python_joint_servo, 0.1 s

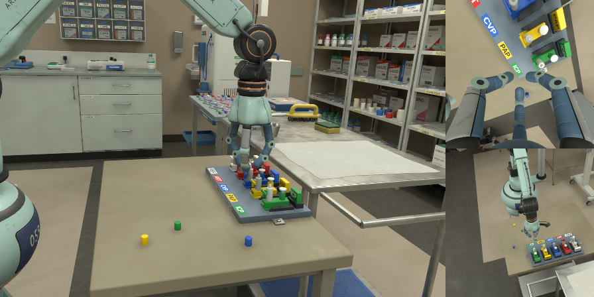R joints 4 29 93 1 51 53, 525 -35 121, 1 1 -100, 53 -85 0, 26, tips 0 -21 147, 18 10 147, -18 10 147. Torso joints 291. Base. Camera 262 -757 374, 26 92 -28, 96 -26 4
arm.servo_j([0.071, 0.511, 1.616, 0.025, 0.887, 0.929])
arm.gripper.move(0.026)
arm.move_thumb(0.000, -0.021, 0.147)
arm.move_index(0.018, 0.010, 0.147)
arm.move_middle(-0.018, 0.010, 0.147)
torso.move(0.291)
base.move(0.000, 0.000, 0.000)

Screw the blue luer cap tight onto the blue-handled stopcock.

arm.servo_j([0.182, 0.494, 1.653, 0.030, 0.872, 0.465])
arm.move_thumb(0.000, -0.021, 0.146)
